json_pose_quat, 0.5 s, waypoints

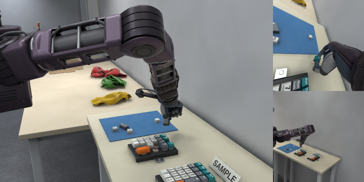R 520 -161 44, 0 0 -100, 79 62 0, 7, tips 14 25 91, 15 51 92, 6 38 53, -8 35 48, -18 35 43. Base. Camera -20 -859 428, 50 82 -29, 85 -53 -4
{"arm": {"position": [0.520, -0.161, 0.044], "rotation": [0.001, -0.439, -0.899, 0.002], "gripper": 0.007, "thumb": [0.014, 0.025, 0.091], "index": [0.015, 0.051, 0.092], "middle": [0.006, 0.038, 0.053], "ring": [-0.008, 0.035, 0.048], "little": [-0.018, 0.035, 0.043]}, "base": [0.000, 0.000, 0.000]}

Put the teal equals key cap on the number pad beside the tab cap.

{"arm": {"position": [0.475, -0.222, 0.042], "rotation": [0.001, -0.728, -0.686, -0.001], "gripper": 0.000, "thumb": [0.016, 0.032, 0.088], "index": [0.016, 0.044, 0.089], "middle": [0.006, 0.038, 0.052], "ring": [-0.008, 0.035, 0.047], "little": [-0.018, 0.034, 0.044]}}
